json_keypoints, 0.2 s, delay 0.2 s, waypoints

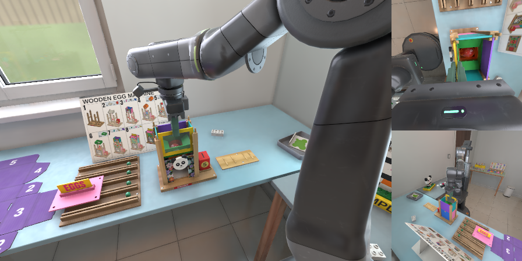R 496 177 995, 0 1 -100, 100 -1 0, 3. Base. Camera 21 242 1303, 81 -22 -54, -29 -96 -3
{"arm": {"points": [495.9, 176.3, 1114.6, 484.7, 177.1, 994.6, 507.5, 176.9, 994.6]}, "base": [0.0, 0.0, 0.000]}

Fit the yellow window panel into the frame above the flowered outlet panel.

{"arm": {"points": [495.6, 176.9, 1092.6, 476.7, 177.2, 972.5, 515.5, 176.8, 972.7]}, "base": [0.3, -0.7, -0.001]}
